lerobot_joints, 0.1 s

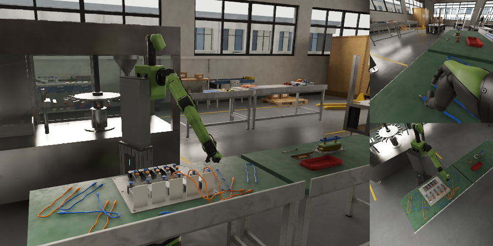R joints -55 57 53 55 86, 95 -534 917, 12 50 -86, 97 -24 0, 9, tips 18 30 106, 18 64 108, 6 43 74, -10 40 66. Torso joints 895. Base. Camera -1325 -1681 1629, 69 68 -24, 70 -71 1
{"j1.pos": -55.0, "j2.pos": 56.9, "j3.pos": 52.7, "j4.pos": 55.0, "j5.pos": 86.4, "grip.pos": 9, "thumb_x.pos": 17.6, "thumb_y.pos": 29.9, "thumb_z.pos": 106.5, "index_x.pos": 17.9, "index_y.pos": 64.4, "index_z.pos": 107.9, "middle_x.pos": 6.4, "middle_y.pos": 43.3, "middle_z.pos": 74.3, "ring_x.pos": -9.9, "ring_y.pos": 40.3, "ring_z.pos": 66.3, "t1.pos": 895.3, "forward.pos": 0.0, "left.pos": 0.0, "turn_left.pos": 0.0}

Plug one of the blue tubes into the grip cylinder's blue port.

{"j1.pos": -53.2, "j2.pos": 53.8, "j3.pos": 51.5, "j4.pos": 49.5, "j5.pos": 87.5, "grip.pos": 10, "thumb_x.pos": 17.6, "thumb_y.pos": 29.9, "thumb_z.pos": 106.7, "index_x.pos": 17.8, "index_y.pos": 63.6, "index_z.pos": 107.2, "middle_x.pos": 6.4, "middle_y.pos": 43.2, "middle_z.pos": 74.5, "ring_x.pos": -9.9, "ring_y.pos": 40.4, "ring_z.pos": 66.6, "t1.pos": 895.3, "forward.pos": -0.1, "left.pos": 0.0, "turn_left.pos": 0.0}
